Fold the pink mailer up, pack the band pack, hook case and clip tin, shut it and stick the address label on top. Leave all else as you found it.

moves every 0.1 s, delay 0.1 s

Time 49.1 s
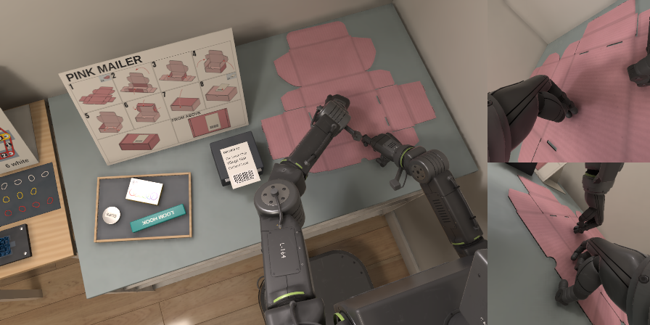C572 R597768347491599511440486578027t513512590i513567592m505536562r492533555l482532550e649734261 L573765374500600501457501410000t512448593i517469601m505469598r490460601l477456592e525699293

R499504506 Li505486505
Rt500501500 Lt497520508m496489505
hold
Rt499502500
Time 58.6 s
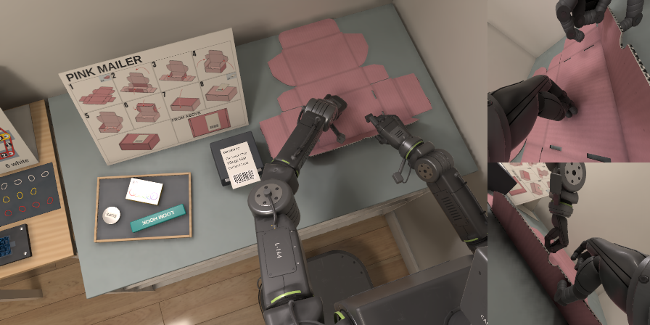C572 R594753362475582551440446559028t514511591i513567592m505536562r492533555l482532550e654733264 L570765373500600502435502424000t512447593i517469600m505468599r490460601l477456592e522699293

R489501533488503496500 Lt497518509i505488504
R489505533488503497500e472503536 Lt497517510
R491508530491504498500 Li506488503m496489505
R493509524495504499500 Lt496518510
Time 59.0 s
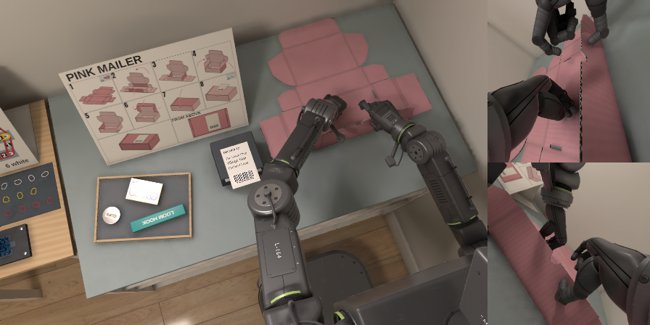C572 R590753372481589541440456567027t514513590i513567592m505536562r492533555l482532550e644735275 L570766373500600502435502424000t512447594i517469599m504467599r490461600l477456592e522699293

R494508517498503500500
R496506511 Lt496516508
Lt497510505i504493504m498494504
Lt500496498i502500501m498498502
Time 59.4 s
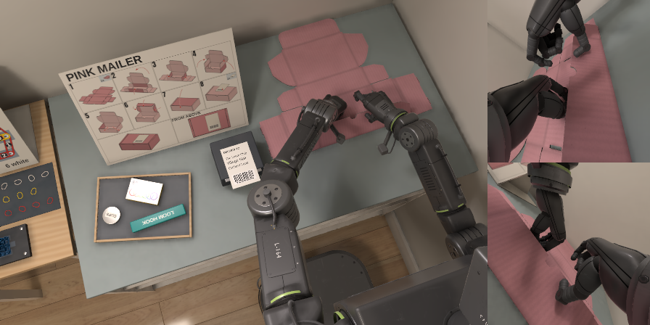C572 R589755377482590539442458570026t513513590i513567592m505536562r492533555l482532550e641734278 L570766373500600503435502424000t511450598i518466599m504465600r490460600l477456592e521700293

Rt499500500 Lt503485488i501507498m499501500
Lt504484487i500507498m500502500
Lt504487489i500508497
R500500500t498495502i499505503 Lt505488491i501508496
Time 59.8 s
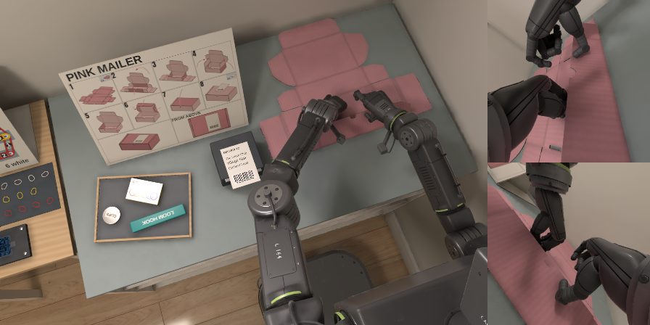C572 R589755377482590539442458570027t513512590i513567592m505536562r492533555l482532550e641735278 L570766373500600503435502424000t510445595i516469599m504465600r490461600l477456592e522700293

R502495493t499488509i499511509
R504490485t497482513i500515513 Li500507497m500502501
R506487477t497479509i501516508
R508489472t500485503i501510503 Lt505489493m500500501
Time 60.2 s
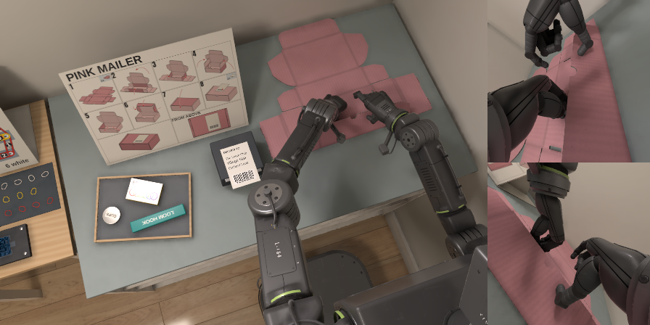C572 R590753375482590539442458570048t512498601i512582603m505536562r492533555l482532550e642735275 L570766373500600502435502424000t510446595i516469599m504466599r490462600l477456592e522699293

R509494471t504494500i501505500 Lt503496499i501502500m499498502
R513500476499500501500t504499500i500502500 Lt502504502i502497502m499496503
R522504487497501503500t502501501 Lt501512506i503492505m499494504
R531507498494501504500t499501501 Lt500517507i503489506m498492504
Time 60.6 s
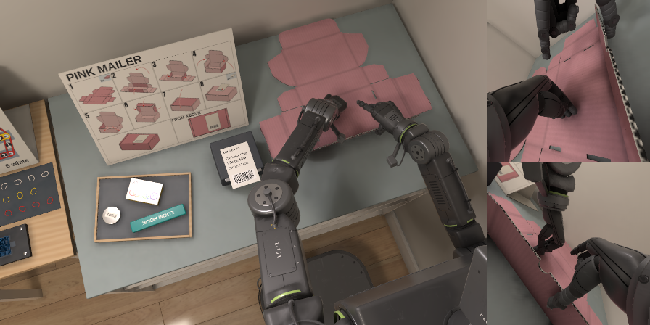C572 R593751366482590539443458570062t515489602i513589604m505536562r492533555l482532550e647735267 L570766373500600502435502424000t511447595i516469600m504466600r490461600l477456592e522699293

R537508505493501505500 Li503489505
R540509509493503504500e526492506 Lt499515507i504489504
R543509515494506502500e517494506
R544510519495509499500e510495508 Lt498515508m498492504
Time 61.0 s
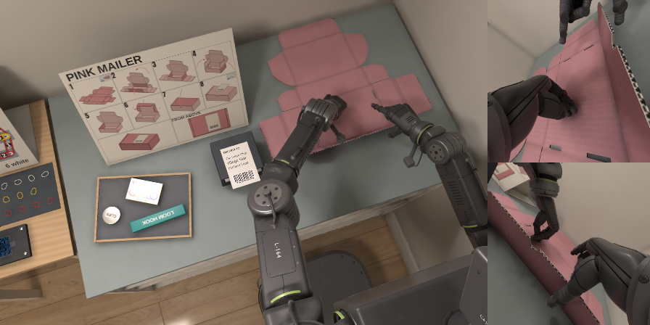C572 R606754367478592533447461575061t513490603i513589604m505536562r492533555l482532550e656732269 L570766373500600502435502424000t511449596i517469599m504466600r490461600l477456592e521700293

R545509522496511498500 Lt498515508i505489504
R538507524497509498500
R522500526498504498500 Lt497515508
R503495529499498499500 Lt499504502i503497502m498495503
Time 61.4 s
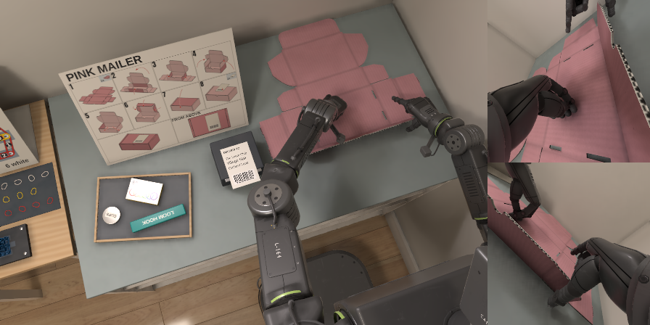C572 R621756375483594530455465582061t513490603i513589604m505536562r492533555l482532550e659730274 L570766373500600502435502424000t511448598i518466599m504465599r490461600l477456592e521699293

R488493531500494499500 Lt502492494i500505498m499499501
R479493531500491500500t499500500 L498512497t504485486i499509497m500502500
R472493527500489500500 Lt504486488i500509497m500502500
R466493518500488500500 Lt505487489i501508497
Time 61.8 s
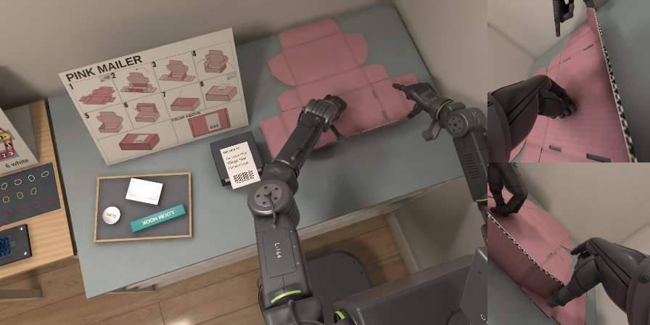C572 R617754385481594528449466579061t513489603i513589604m505536562r492533555l482532550e658727286 L570766373500600502435502424000t510446596i516468598m504466599r490462599l477456592e522699293

R462492508500488499500 Lm500501501
R460493497500488500500 Lt506486490i500507497
R461495487500488500500 Lm500501501
R465497480500490500500t501501500e491506496
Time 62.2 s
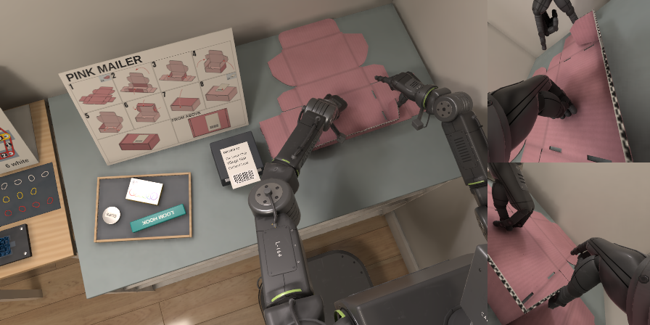C572 R604752387477594525438466570061t512489603i513589604m505536562r492533555l482532550e655726292 L570766373500600502435502424000t511447596i516469599m504466599r490463600l477456592e522699293

R472501475 Lt504491495i501504498m500499502
R480503474500499500500 Lt503498500i501500500m499497503
R487505475500504500500t502501500 Lt501505505i502496502m499495504
R493506478500507501500t502502500 Lt500513508i503493503m499493505
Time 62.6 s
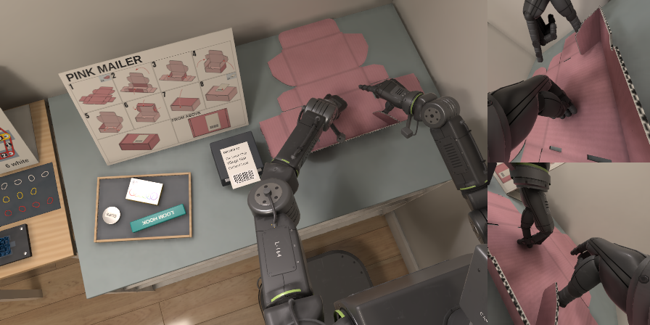C572 R595752379476594524433466566060t512490603i513589604m505536562r492533555l482532550e652730287 L570766373500600502435502424000t511447597i517469599m504466599r490462600l477456592e521700293

R497506483500508501500t503502500 Lt499515508i503491504
R500501493500504500500t503503501 Lt500504502i502497502m499496503
R502492508500496500500 Lt500508503i501497502m499496503
R507483521500492500500 Lt501504501i500500502m499497503
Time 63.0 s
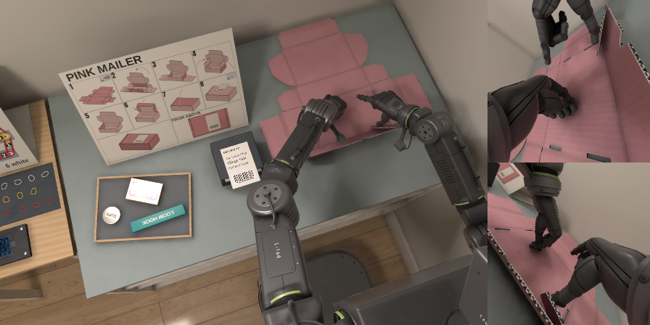C572 R594753374477594526438466571057t514493603i513589604m505536562r492533555l482532550e651731283 L570765373500600502435502424000t512446599i518466599m504465600r490461600l477456592e521700293

R516479529 Lt505485486i499509497m500503500
R524479529500500500500t499497500
R531480525500506500500t498496500 Lt505486488i499509496m500502500
R529484518500508500500t498496499 Li500509495
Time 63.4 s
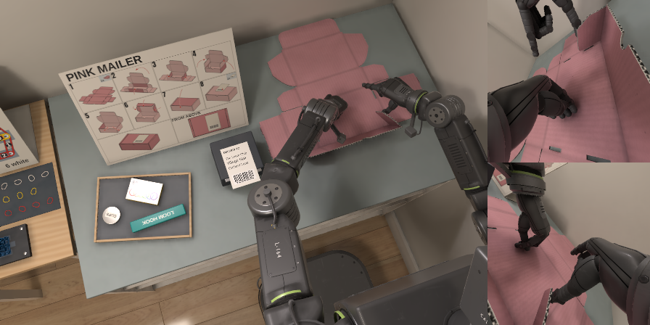C572 R600747383476594525435466567057t514493604i513589604m505536562r492533555l482532550e656726292 L571766373500600502435502424000t510445595i516468599m504467600r490462600l477456592e522700293

R519490510500506500500 Lt506488491i499509496
Rt500499500
Rt500499500
hold
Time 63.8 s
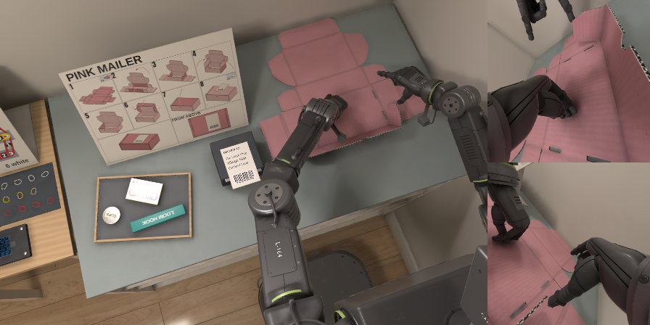C572 R607743387477594526439465571061t513490603i513589604m505536562r492533555l482532550e657725293 L571765373501600502435502424000t511445595i516469600m504467600r490461601l477456592e522699293

Lt505493495i500505498m500499501
Lt503500499i501500500m499497502
R497497499499501499500 L496512496t502508503i501495503m499494503
R493490497498502498500 L497510497t501516507i502490505m498491505
